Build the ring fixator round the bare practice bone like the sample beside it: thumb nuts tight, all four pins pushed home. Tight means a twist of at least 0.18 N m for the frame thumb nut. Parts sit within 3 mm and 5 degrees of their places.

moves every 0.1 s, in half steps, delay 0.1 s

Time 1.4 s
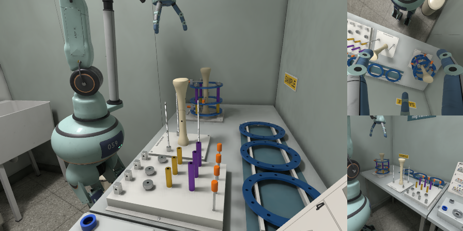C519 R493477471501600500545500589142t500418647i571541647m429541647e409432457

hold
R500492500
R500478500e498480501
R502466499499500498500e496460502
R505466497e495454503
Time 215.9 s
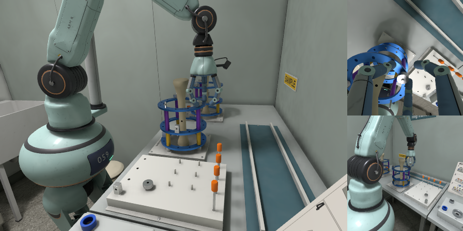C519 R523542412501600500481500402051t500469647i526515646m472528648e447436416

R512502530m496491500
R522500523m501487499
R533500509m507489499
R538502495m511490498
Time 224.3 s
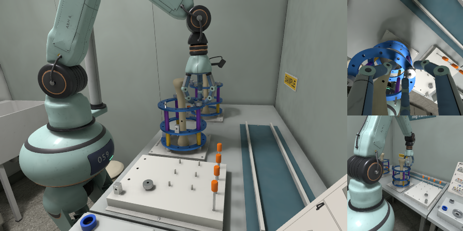C519 R519540414501600500481500402040t500473647i524514646m476516646e444434416

R500488496504484503500t500502499i497499499m503497499
R499496494506476504500t500505498i493496498m510494498
R498500492507470506500t500501500i499500501m503498501
R499500489507468506500i500500501m499500500
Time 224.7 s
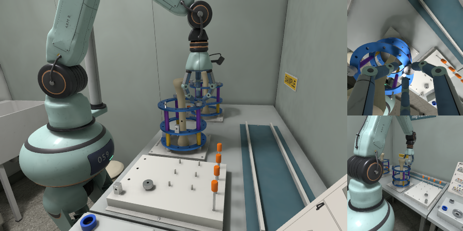C519 R519538413498600503494503400031t500477645i520511645m479512645e444434416

R498502490507466506500t500498501i503502501m498501501
R498502492508466503500
R498500492508468503500
R498502492508472503500
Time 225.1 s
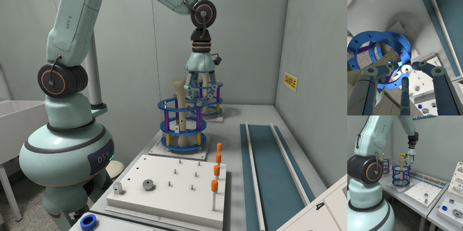C519 R518538411493599508522509403035t500475646i522513646m478513646e446436414

R499508494505480502500
R500514496503490501500
R500518500501496502500
R500518500
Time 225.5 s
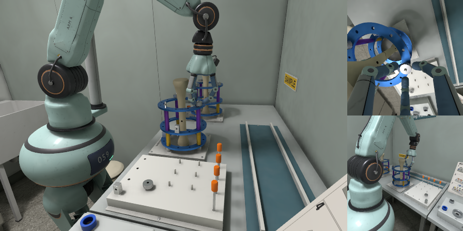C519 R518540410491599510531512406035t500475646i522513646m478513646e448437413

R500512500500500500500
hold
hold
hold
Rt500511500i490494500m509494500
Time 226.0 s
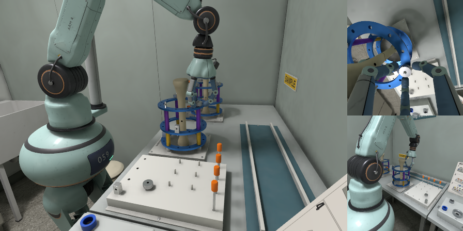C519 R518542410491599510532512406035t500475646i522513646m478513646e449438413

hold
Rt500503500i498498500m502498500
Rt500504497i494496496m505497497
Rt500510494i487492491m513493492
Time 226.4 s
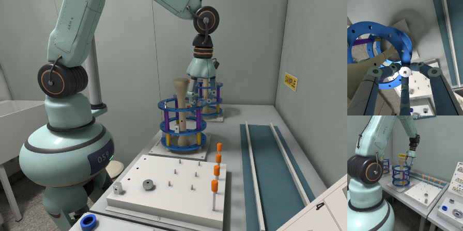C519 R518542410491599510532512406024t500481647i518510647m483510647e449438413

Rt500511494i486492492
R500500500498512501500
R500498500497536504500
R500498500495552504500i488493494
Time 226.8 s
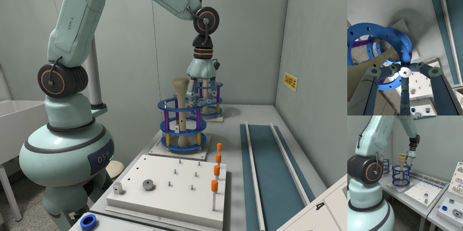C519 R518543410491599510520511403021t500482646i517509646m484510645e449438413

R500498500494556505500t500509496m511492494
R500498500494556507500t500510496i485495493m511490494
R500500500496558506500t500512494i482495491m512488492
R500500500495558504500t500513494i480494490m514486491
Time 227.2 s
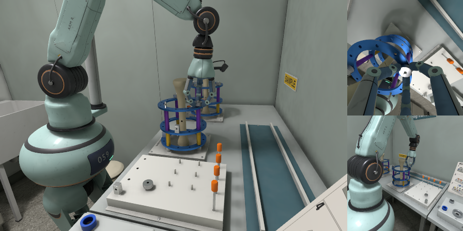C519 R518543410491599510483508402021t500482646i518507646m485511645e449438413

R499498498494556505500t500514493i479494489m514485490
R500498500494556507500
R500498500494558507500
R499498498495546504500
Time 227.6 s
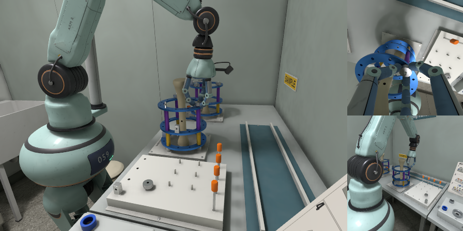C519 R518543410491599510439502421021t500482645i518507645m486511645e449438413

Ri478496489m513484489
hold
hold
R499498498501502502500t500507497i489497496m507492496
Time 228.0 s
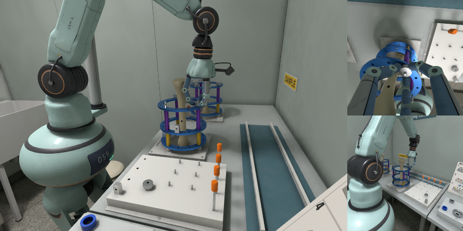C519 R518543410491599510432501427021t500482645i518506645m486511645e449438413

Rt500501500i500499500m500500501
Rt500498500i502501500m498501500
Rt500496500i503503500m496502500
hold
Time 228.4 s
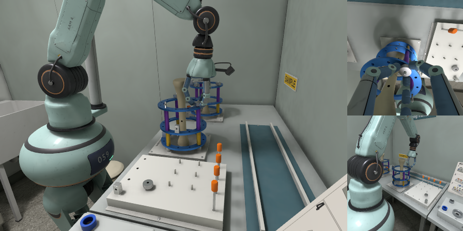C519 R518542410491599510431501427026t500479646i520507646m484513646e449438412

hold
Rt500498500i501501500m498501500
Rt500498500i501503500m497500500
R500494500t500498500
R502480499t500498501i500503501m497499501
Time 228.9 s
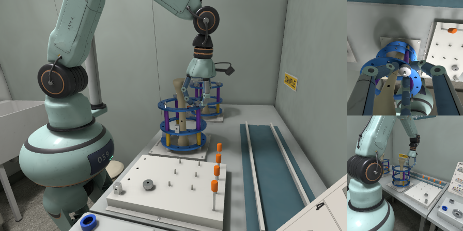C519 R518542410491599510431501427033t500476646i522511646m480514646e449438412

R503472496t500495501i503504501m495501501
R502472495500498500500
R496478486499490498500t500497500
R485486474500478496500
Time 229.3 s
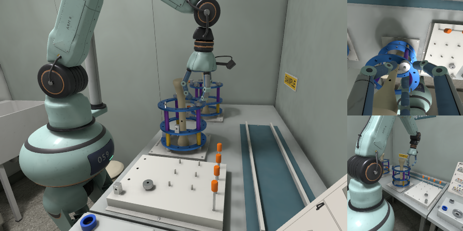C519 R518536408491599510434501425041t500471647i525514647m475514647e446436412

R472494456502462495500
R460498439502448495500
R454504431501440493500
R452510432503438492500
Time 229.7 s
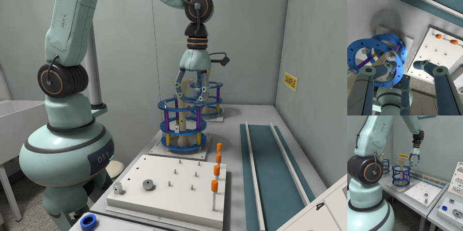C519 R511536396493599508464505407042t500471647i525514647m475515647e441434410

R452518432503436492500
R450526433501436493500
R450536437499438494500
R451544439499436494500
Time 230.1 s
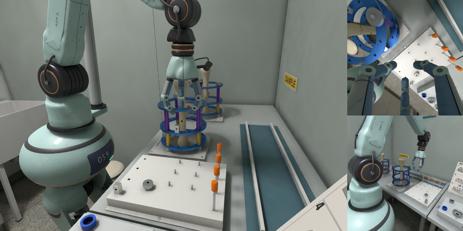C519 R500542381495600507511507401042t500471647i525514647m475515647e436432406

R453550443499436494500
R455556446497436495500
R455560451497436495500
R455562452497436495500
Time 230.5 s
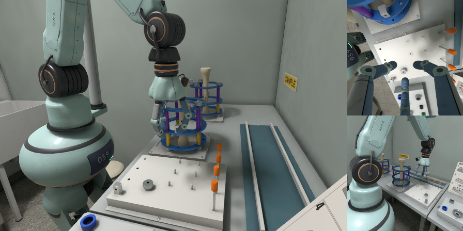C519 R490554369497600504556505417042t500471647i525514647m475515647e437433401

R457564456497438495500
R457566456496438495500
R460562462496442497500
R467554467496450497500
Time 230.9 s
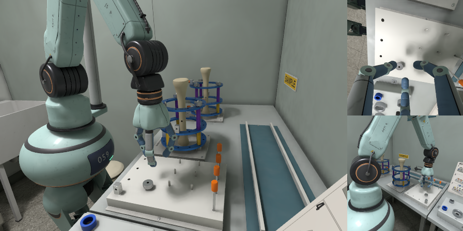C519 R481568360499600501587501451042t500471647i525514647m475515647e440437393

R475542474496462497500
R483526484497474499500
R491512491497486499500
hold
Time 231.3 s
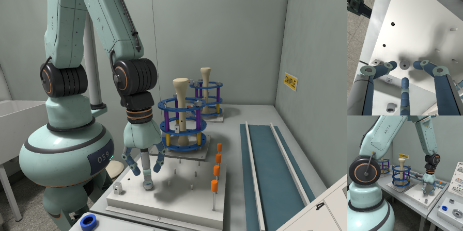C519 R477574355501600499595499470042t500471647i525514647m475515647e441439389

hold
R500500500
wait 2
R500508500
R501516502
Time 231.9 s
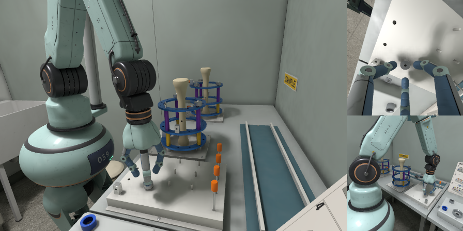C519 R477575355501600499595499470042t500471647i525514647m475515647e442440388

R501524502
R502528499
R500524500
R500516500
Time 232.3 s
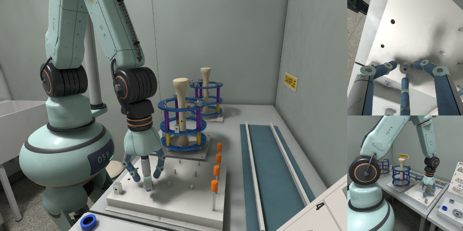C519 R477580355501600499595499470042t500471647i525514647m475515647e445443386

hold
R500502500
Rt500506500i495497500m505497500
Rt500511500
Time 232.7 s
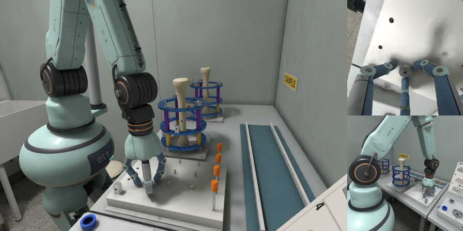C519 R477581355501600499595499470042t500471647i525514647m475515647e446443385

Rt500505500i495497500m505497500
Rt500505500i495497500m505497500
Rt500501499i499499499m502499499
Rt500505498i495497497m505497497
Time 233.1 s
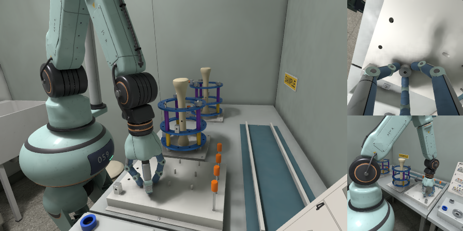C519 R477581355501600499595499470027t500479647i519511647m481511647e446443385

Rt500501500i499500500m501499500
Rt500504499i495497498m505497498
Rt500507497i491495496m510494496
Rt500509496i488493494m513493494
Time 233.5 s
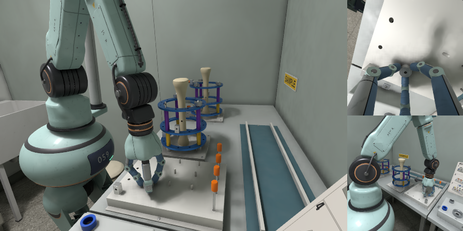C519 R477581355501600499595499470023t500481646i517510646m483510646e446443385

hold
R500498500t500509496i488493495m512493494
R500492500
R501484502500498500500
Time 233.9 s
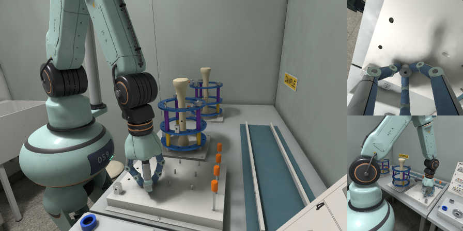C519 R477581355501600499595499470021t500482646i517509645m484509646e446443385

R503474516501490502500i488493494
R506466532501480502500m513493494
R512450549500468500500
R516436563502458499500
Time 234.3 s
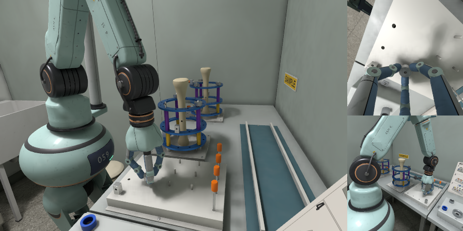C519 R478575360500600499598500481021t500482646i516509646m484509646e441438393

R516426572502452499500
R515426575500452500500
R518426576500450500500
R516426576503450501500
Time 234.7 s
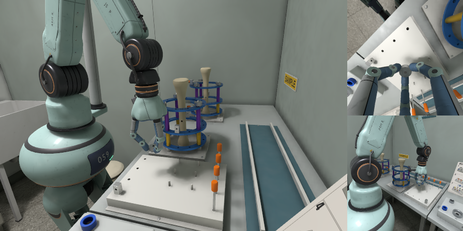C519 R482559376501600499599499516021t500482646i517509646m484509646e430430406

R516426576503450501500
R516428576501450502500
R518434580500450500500
R519442582502452499500
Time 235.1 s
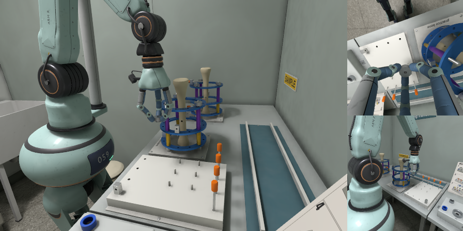C519 R485543393500600499586500551021t500482646i517509646m484509646e419426415

R519458577503458501500
R518474567503464501500
R515490546503474501500
R511500528503486501500
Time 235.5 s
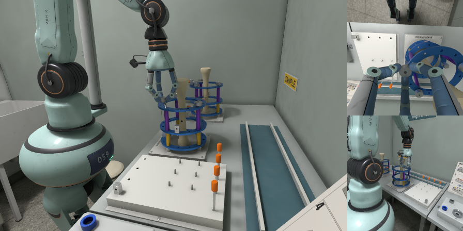C519 R489535408501600499567500575021t500482646i517509646m484509646e416425417

R506502513502494499500
R502500504
hold
hold
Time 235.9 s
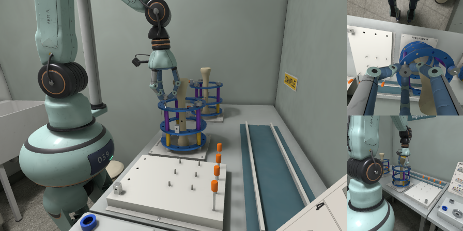C519 R489535411501600500563500578021t500482646i517509646m484509646e416425417

hold
R502502499
R502508499501500502500
R500512500
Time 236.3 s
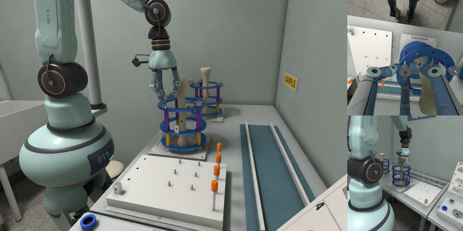C519 R490536411500600500563500577021t500482646i517509646m484509646e417426417

R500512500503500501500
R500510500
R499510498
R500510500
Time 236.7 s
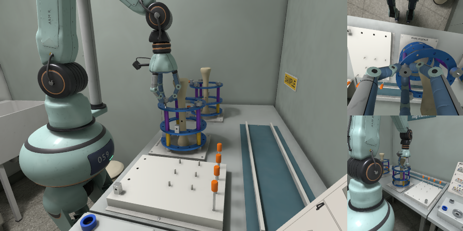C519 R490538411500600501563499577021t500482646i517509646m484509646e419426417

R500512500
R500512500
R500510500
R500510500
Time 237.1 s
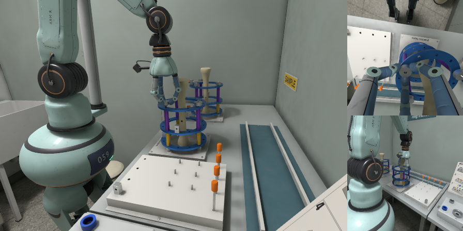C519 R490541411500600502563499577021t500482646i517509646m484509646e421426417

R500508500
hold
hold
R501502502497516499500
R500502500497528499500t500507497i491494495m509495495
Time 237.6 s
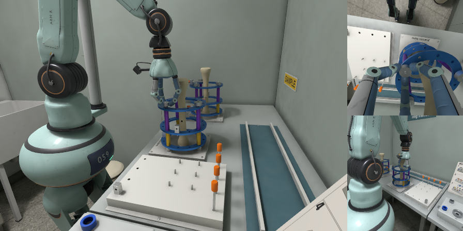C519 R490542411500600501564499576021t500482646i517509646m484509646e421426417

R502502495497520499500t500503499i497499499m503498499
R503502488t500499500i501501500m499500500
R505502482500502500500t500497500i502502500m496501500
R504502480t500494500i502502499m494502500
